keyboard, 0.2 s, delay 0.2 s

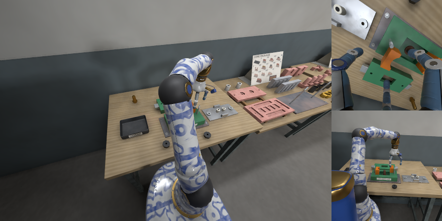R 187 462 542, -1 100 0, -95 0 -30, 109, tips 0 -67 147, 52 31 146, -53 30 147. Base. Head -18 46. Camera 605, 0 72 70, 100 0 0

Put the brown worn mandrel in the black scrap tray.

> a25 r2 s24 x32 thumb 0 6 0 index -6 -4 0 middle 7 -4 0
